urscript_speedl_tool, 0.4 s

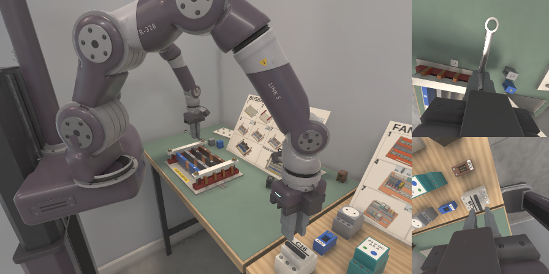R 166 374 364, 1 100 1, -93 1 -36, 21. L -75 417 1047, 0 100 0, 82 0 58, 13. Base. Camera 1361, -2 38 92, 100 6 0

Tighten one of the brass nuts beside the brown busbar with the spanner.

speedl(in_tool([0.000, 0.000, 0.000, 0.00, 0.00, 0.00]), a=5) # right
rq_move(198) # right
speedl(in_tool([-0.014, 0.023, 0.000, 0.00, 0.00, 0.35]), a=5) # left
rq_move(255) # left
set_base([0.000, 0.000, 0.000])
